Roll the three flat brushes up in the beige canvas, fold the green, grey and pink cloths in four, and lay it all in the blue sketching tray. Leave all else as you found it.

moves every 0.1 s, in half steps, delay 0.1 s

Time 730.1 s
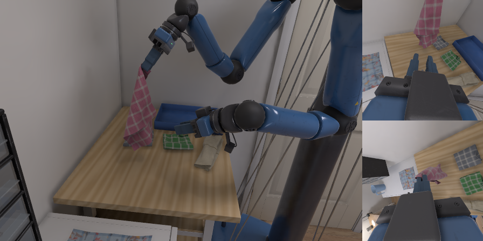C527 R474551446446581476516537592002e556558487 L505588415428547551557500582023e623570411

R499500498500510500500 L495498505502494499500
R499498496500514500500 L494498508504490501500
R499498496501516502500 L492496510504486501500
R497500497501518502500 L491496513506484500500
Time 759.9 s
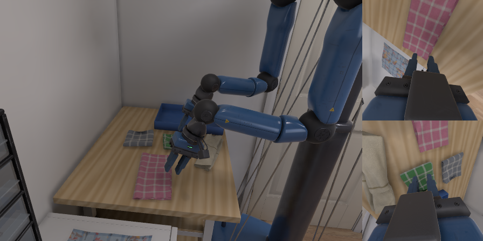C527 R511621475461592498408461503024e604573513 L500624410462592496589538524029e603573403

R524478568500506492500 L484490535510466491503
R524480566500506492500 L484492535512466491500
R523480562500506494500 L484492535512466491500
R521484557500504494500 L487494537510468491500
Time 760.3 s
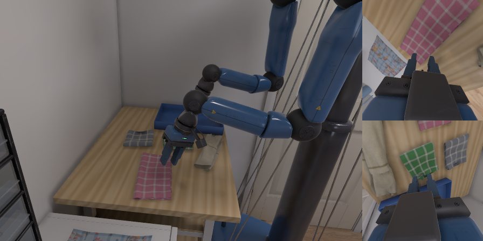C527 R516616490466594499406466507024e611573515 L497622417469595495582529549032e594573404

R517486549500504494500 L488496534508470492500
R516488543500504494500 L488500534507472494500
R515490540501504496500 L486504535505472495503
R515490540501504496500 L487508537504470493500
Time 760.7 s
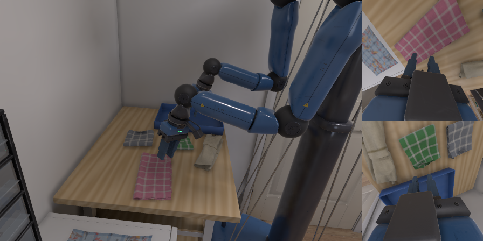C527 R520613500470595500405470510024e615572514 L494622425476597494570522568032e586572407

R514490538500504494500 L487510538504468493500
R514492538500502494500 L488514540504468493500
R514492538498502494500 L486518543504468493500
R514492538498504494500 L487518545504466493500
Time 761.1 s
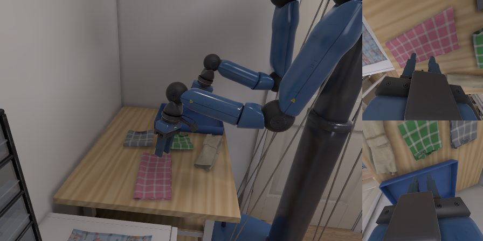C527 R523611509474597500404474512024e616572512 L491625434483598492552516584035e577570411

R514492536500504494500 L487518545504466493500
R512492532501504496500 L488520542506468492500
R512492530499504496500 L488522542506470492500
R512494530499502496500 L488522540505472495500
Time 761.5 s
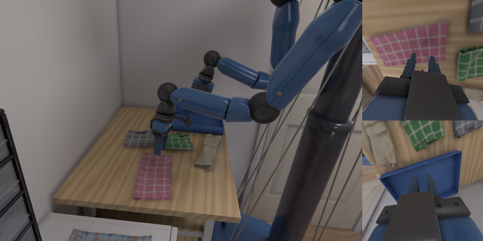C527 R526610516478597500404478515024e616572510 L488629443491599492530510595035e568567416

R511494528501502496500 L489520538503474495500
R510494524501502496500 L491518536503476495500
R508494521499502496500 L490516532503478495500
R507496517499502496500 L493514527503482495500
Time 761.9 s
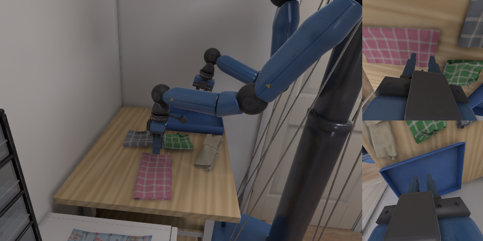C527 R529608522481598500403481517024e616572508 L486634452497600493511507599035e560562422

R505496513 L495510522503486497500
R504498509 L497508513502490499500
R502498506 L498504507502494499500
L499502504
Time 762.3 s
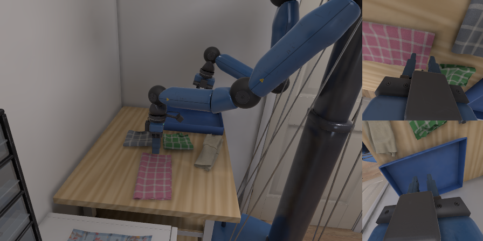C527 R529608525482598500403483518024e615572508 L485636456499600494501506600035e555558425

hold
L500498500500500500500
hold
L500502500
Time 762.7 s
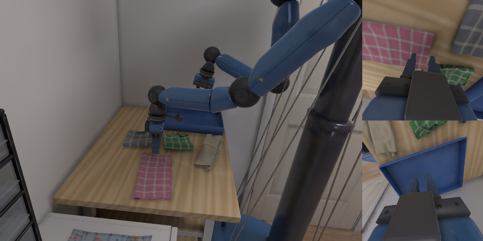C527 R529608525482598500403483518024e615572508 L484636456500600495500505600035e554558425

L501512502
L501522504
L501526504
L501526502
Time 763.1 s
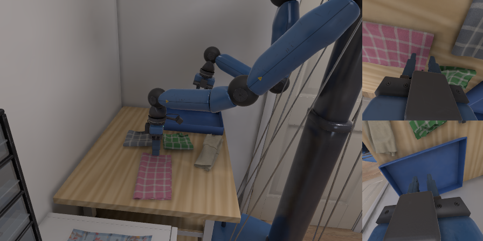C527 R529608525482598500403483518024e615572508 L485640457500600495500505600035e553557426

L501520502
L501514502
L500510500
hold
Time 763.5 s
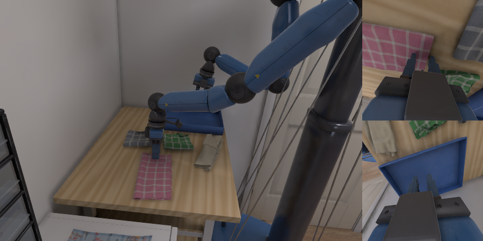C527 R529608525482598500403483518024e615572508 L485644457500600495500505600035e551555427

L500502500
hold
hold
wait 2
L500502500
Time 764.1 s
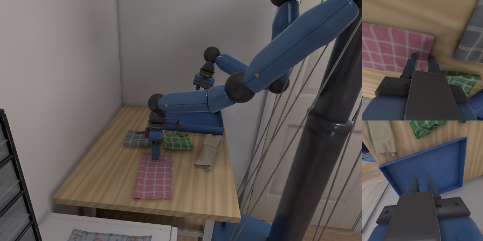C527 R529608525482598500403483518024e615572508 L485645457500600495500505600035e551555427

L500506500
L499506498
R501500502
hold
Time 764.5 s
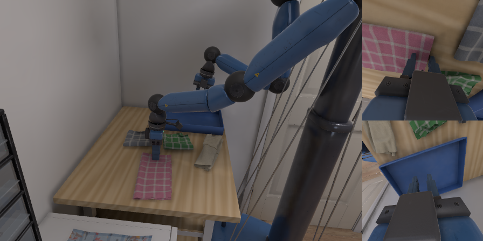C527 R530608525482598500403482518024e615572508 L485645457500600495501505600035e550555428

L501506498498500501496
L501506496
L501504496500500500494
L500504494500500500495
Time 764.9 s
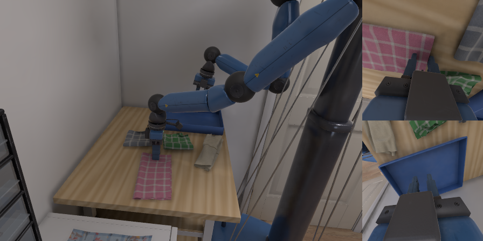C527 R530608525482598500403482518024e615572507 L484645457500600495501505600030e551555427

L500504494498500501494
L500504494
L500504494500500500496
L502504493
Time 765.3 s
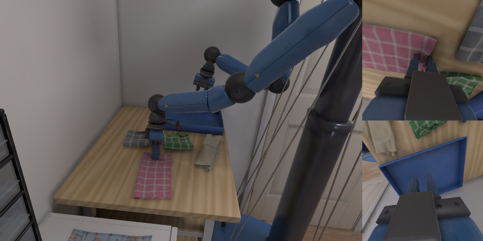C527 R530608525482598500403482518024e615572508 L484645456499600494501506600020e551555427

L503506495500500500497
L502506493
L502506493499500498496
hold
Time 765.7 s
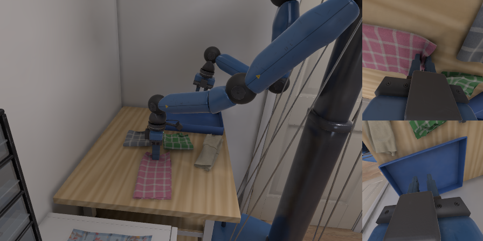C527 R530608525482598500403482518024e615572507 L484645455499600494501506600013e551556426

L501504496500500500497
L502504493
L502506493500500500497
hold
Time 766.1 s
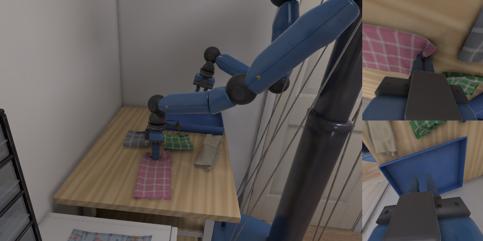C527 R530608525482598500403483518024e615572507 L484645454499600494500506600007e552556426

L501504496500500500497
L500504494
hold
hold
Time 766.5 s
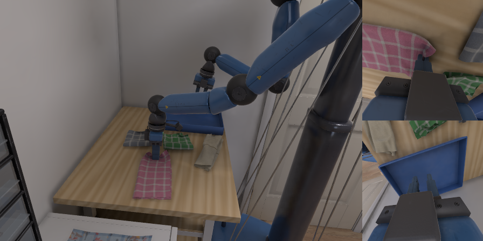C527 R530608525482598500403482518024e615572508 L484645454499600494500506600004e552556426

L501504498500500500497
hold
hold
L501506498499500498504
hold
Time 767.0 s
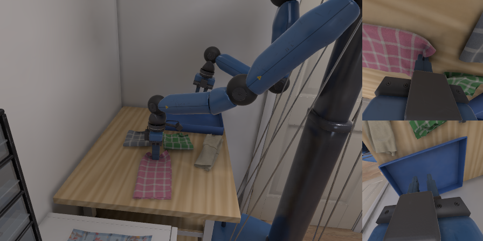C527 R530608525482598500403482518024e615572508 L484645454499600495500506600003e552556425

hold
R499500498
hold
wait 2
L503500497502500499500
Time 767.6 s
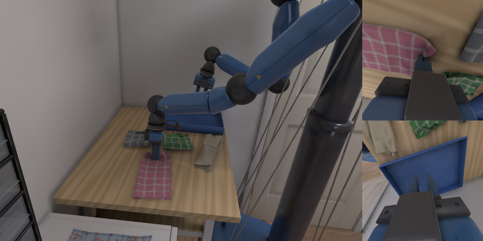C527 R530608525482598500403482518024e615572508 L484645454500600494500506600004e551556426

L503496495
L500488494504500501500
L502482493506500500500
L502478491506500498500
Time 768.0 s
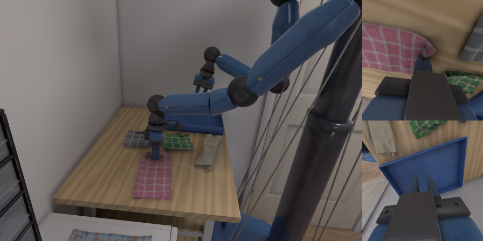C527 R529608525482598500403483518024e615572508 L484643453500600496500504600003e553558424

L501476489506500498500
L502474483508500500500
L503472479511500501500
L503470470513498501500
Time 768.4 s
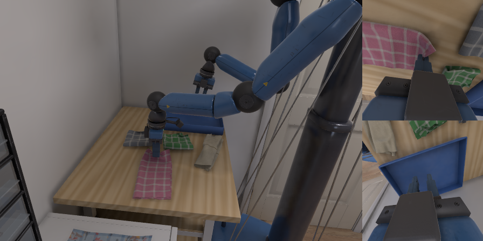C527 R530608525482598500403483518024e615572508 L485638450500600502500498600003e557561420

L502468468512498499500
L501474473510500499500
L501482479508500500500
hold
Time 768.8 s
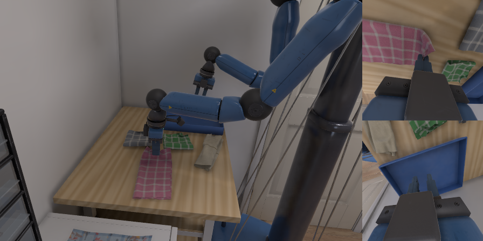C527 R530608525482598500403483518024e615572508 L485632444500599510500490599003e562564415

L499498498
hold
hold
L501496487504500499500
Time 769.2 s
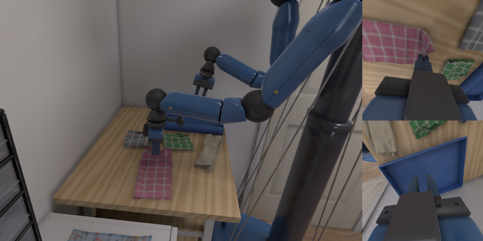C527 R530608525482598500403483518024e615572508 L485631443500599512499488599003e562564414

L501492473506500500500
L502490460510500499500
L500488452512498499500
L501490450513498501500
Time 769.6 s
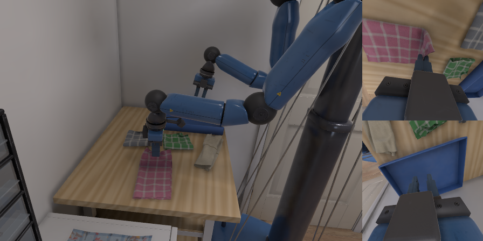C527 R530608525482598500403483518024e615572508 L486629438500599517499483599003e564565411

L502494452513500501500
L500500454510500499500
L500506454510500499500
L503512456513498501500
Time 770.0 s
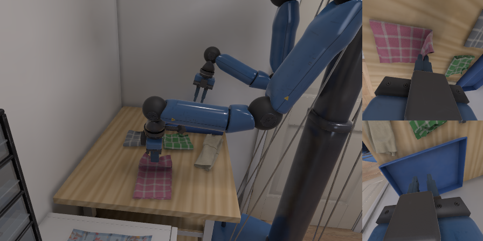C527 R530608525482598500403483518024e615572508 L486628427500597526499474597003e565567406

L501516456513498501500
L501518458510500499500
L501516463508500500500
L500518469506500500500
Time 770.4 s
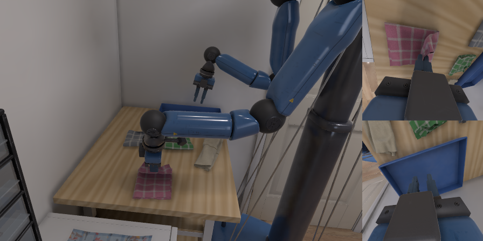C527 R530608525482598500403483518024e615572508 L486631417499594534498466594003e566567401

L501518471506500500500
L501518473506498500500
L500518477504498501500
L500514484502500501500
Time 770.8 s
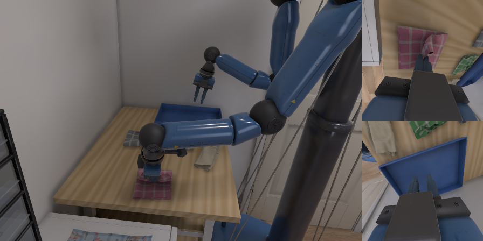C527 R530608525482598500403483518024e615572508 L486635411499592539497461592003e565566398

L501508487502500499500
L500504494
hold
hold
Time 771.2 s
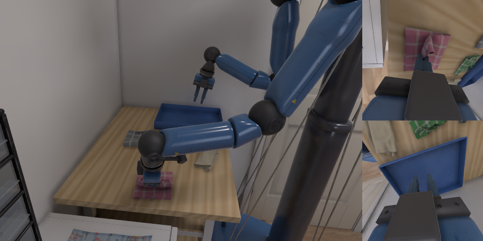C527 R530608525482598500403483518024e615572508 L486638408499591541497459591003e564566397

hold
L501504496502500499500
L502510491
L501512487502500501500
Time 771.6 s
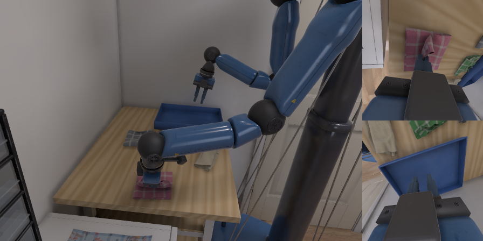C527 R530608525482598500403483518024e615572508 L486639407499591541497459591003e563565397

L499512488502500501500
L499512490
L500510492
L500508492
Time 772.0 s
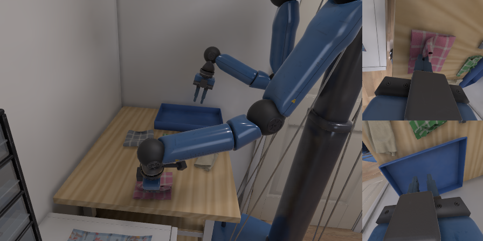C527 R530608525482598500403483518024e615572508 L486641405499591542498458591003e562565395

L500506494
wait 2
L500500500
hold
L500500500500500500510
L500498500500500500505
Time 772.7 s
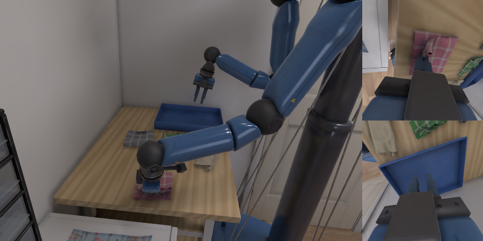C527 R530608525482598500403483518024e615572508 L486642404499591542498458591004e561564395

L500498500500500500511
hold
L502498499
hold
